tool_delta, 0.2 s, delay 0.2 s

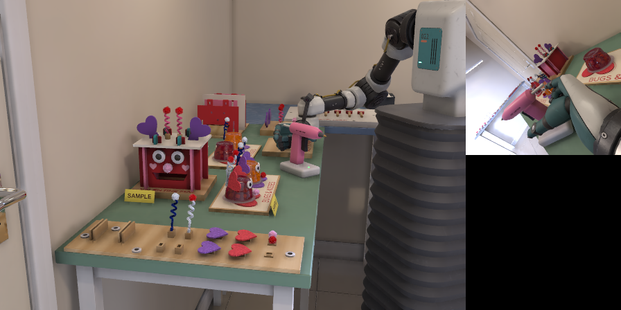R 177 339 1416, 15 7 -99, -98 -8 -16, 70, tips 15 -12 123, 16 102 125, 6 44 75, -10 40 68, -21 38 63. Base. Camera 434, 0 27 96, 100 0 0

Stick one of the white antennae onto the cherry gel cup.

R516536439504473502473t500520501i499481501m500500499r500500498l500502497 B500500500
